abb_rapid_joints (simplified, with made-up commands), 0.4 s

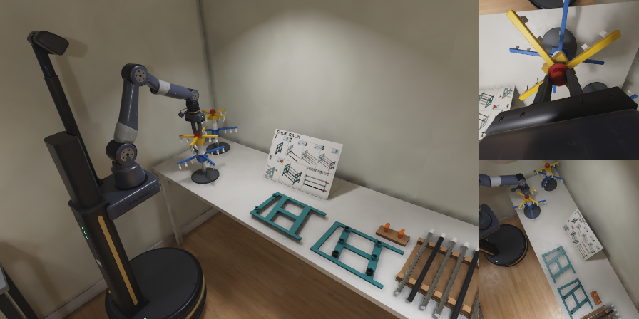R joints 5 32 84 0 63 168, 516 -38 306, 0 0 -100, -12 99 0, 31. Torso joints 567. Base. Camera -517 -1253 960, 66 58 -48, 62 -78 -10
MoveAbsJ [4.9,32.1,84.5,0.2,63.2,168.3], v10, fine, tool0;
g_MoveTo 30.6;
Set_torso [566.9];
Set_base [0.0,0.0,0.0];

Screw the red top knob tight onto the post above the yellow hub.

MoveAbsJ [4.9,32.0,84.5,0.2,63.3,168.8], v10, fine, tool0;
g_MoveTo 43.8;
Set_base [-0.1,0.0,0.0];
